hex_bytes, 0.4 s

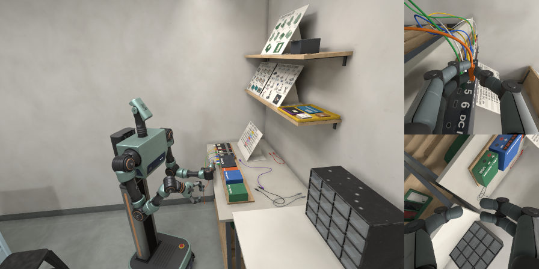R -61 780 1054, 70 60 39, 26 -71 65, 24, tips 0 -21 130, 12 20 131, -12 20 131. L 24 902 1635, 17 15 97, 9 -99 13, 3, tips 0 10 145, 12 -9 147, -12 -9 147. Base. Camera 1800, -3 35 93, 100 8 0

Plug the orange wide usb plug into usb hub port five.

800800800800800800CEF80080080080080080080080080079B74382C800800800FFF800800800800800800800800800800800800
